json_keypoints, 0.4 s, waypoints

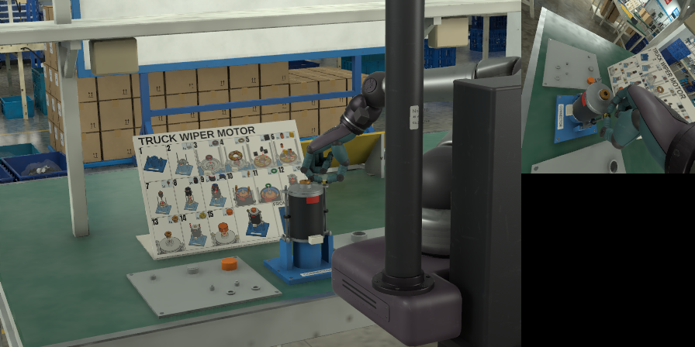R 564 -29 181, 1 2 -100, 56 83 2, 2, tips 18 35 106, 19 58 108, 7 44 74, -10 40 66, -22 39 59. Base. Camera -1074 770 662, 90 -36 -24, -38 -93 -3
{"arm": {"points": [563.0, -31.3, 300.7, 558.2, -38.2, 180.6, 570.3, -20.4, 181.0], "thumb": [17.6, 34.5, 106.5], "index": [18.7, 58.3, 108.2], "middle": [6.7, 43.8, 73.7], "ring": [-10.1, 40.4, 65.8], "little": [-21.7, 38.5, 59.4]}, "base": [0.0, 0.0, 0.000]}

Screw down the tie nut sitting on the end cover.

{"arm": {"points": [561.7, -31.1, 298.6, 553.8, -33.9, 178.5, 572.6, -26.6, 178.8], "thumb": [18.6, 38.1, 104.0], "index": [19.4, 52.8, 105.2], "middle": [6.7, 43.8, 71.5], "ring": [-10.1, 40.4, 63.6], "little": [-20.5, 39.8, 57.1]}, "base": [0.1, -0.2, 0.000]}
